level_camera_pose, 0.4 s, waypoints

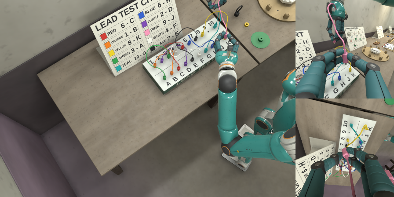R 283 1100 813, -13 98 -13, 75 1 -66, 1, tips 0 -11 144, 12 12 147, -12 3 144. L 326 1091 644, 9 15 98, 100 -1 -9, 7, tips 0 14 145, 12 -10 146, -12 -11 147. Base. Camera 1351, 0 95 32, 100 0 0
R571775453487598487575501434001t500500500i500500500m500500500 L582773411509515598600499491007t500500500i500500500m500500500 B500500500

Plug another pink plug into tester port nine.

R570787456489598485575498434000t500508497i500486494m500499500 L586784414495515599600500505000t500490496i500508497m500509497
